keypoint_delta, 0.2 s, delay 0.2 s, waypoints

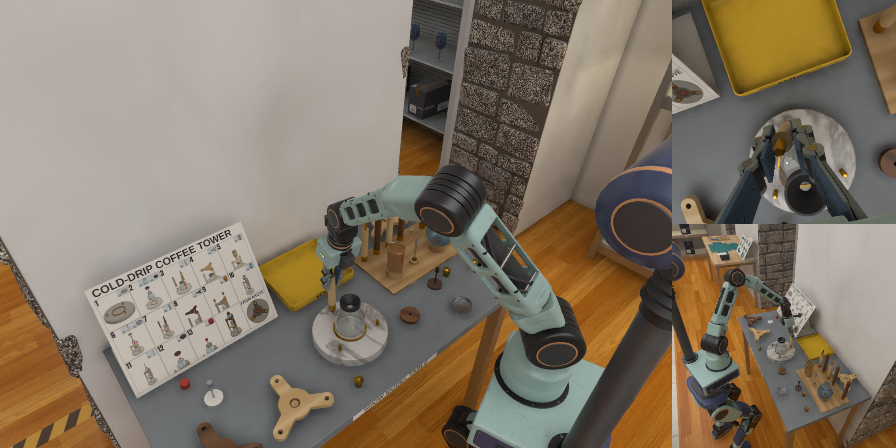R -19 934 928, -13 97 20, 83 0 56, 20. Base. Camera 1846, 0 62 78, 100 1 0

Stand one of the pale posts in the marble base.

R500515500507500505492500494 B500500500
